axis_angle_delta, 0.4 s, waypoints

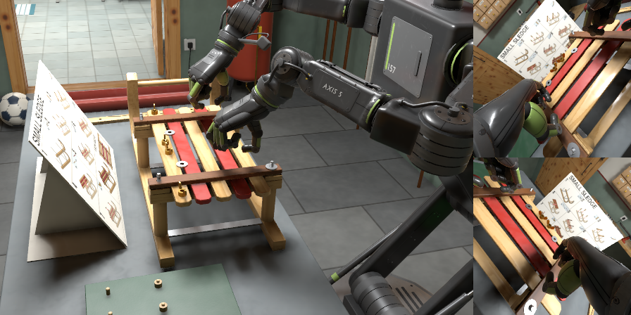R 534 -111 181, -1 -1 -100, 93 36 -1, 17, tips 17 25 107, 17 69 108, 7 44 74, -10 40 66, -21 39 59. L 533 115 180, -1 0 -100, -94 35 1, 16, tips 17 -25 106, 17 -68 108, 6 -44 74, -10 -40 66, -22 -39 59. Base. Camera 796 1018 703, -25 -83 -49, -96 27 4

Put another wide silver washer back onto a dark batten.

right position: 10.2 4.0 -0.5; rotation: 0.06 -0.99 -0.12 0.4; gripper: 1.7; thumb: 0.0 -0.1 0.0; index: 0.0 0.0 0.0; middle: 0.0 0.0 0.0; ring: 0.0 0.0 0.0; little: 0.0 0.0 -0.1
left position: 10.3 -4.0 -0.5; rotation: -0.01 -0.58 0.81 0.6; gripper: 1.6; thumb: 0.0 0.1 0.1; index: 0.1 0.1 0.0; middle: 0.0 0.0 0.0; ring: 0.0 0.0 0.0; little: 0.0 0.0 0.0
base: 0.0 0.0 0.0
